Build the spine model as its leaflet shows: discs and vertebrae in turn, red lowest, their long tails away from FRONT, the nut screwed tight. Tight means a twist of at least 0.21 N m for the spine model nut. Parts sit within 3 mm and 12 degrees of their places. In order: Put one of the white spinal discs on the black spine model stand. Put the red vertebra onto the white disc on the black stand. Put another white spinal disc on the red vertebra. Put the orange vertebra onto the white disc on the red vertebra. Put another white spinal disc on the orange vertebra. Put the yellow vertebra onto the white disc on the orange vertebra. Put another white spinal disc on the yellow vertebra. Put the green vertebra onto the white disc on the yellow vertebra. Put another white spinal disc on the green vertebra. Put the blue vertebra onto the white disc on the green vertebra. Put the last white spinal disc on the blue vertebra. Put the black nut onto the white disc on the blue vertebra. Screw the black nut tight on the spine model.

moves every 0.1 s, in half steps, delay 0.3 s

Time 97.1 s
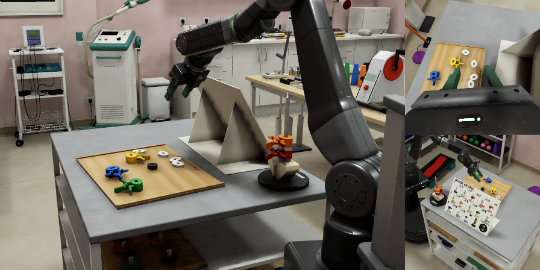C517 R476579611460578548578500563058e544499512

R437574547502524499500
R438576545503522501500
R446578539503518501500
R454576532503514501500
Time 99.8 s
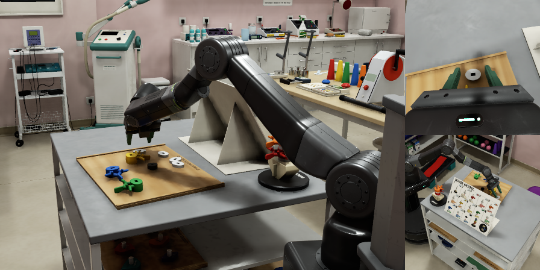C517 R447621630478577560594500535058e514536532

R502508499
hold
hold
R503496497500500500460
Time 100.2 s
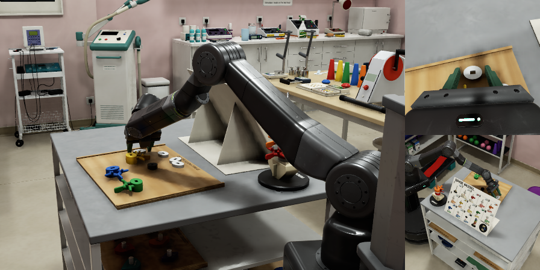C517 R447627630477576560594500535058e512539533

R503496497500500500460
R501498497500500500460
R502498499500500500460
R502498499500500500490
R502498499500500500490
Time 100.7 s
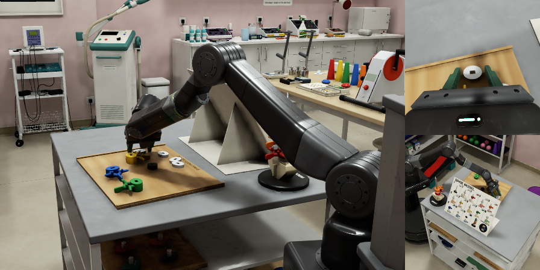C517 R447627630477577560594500535045e512538533

R501498497500500500490
hold
hold
R504498499
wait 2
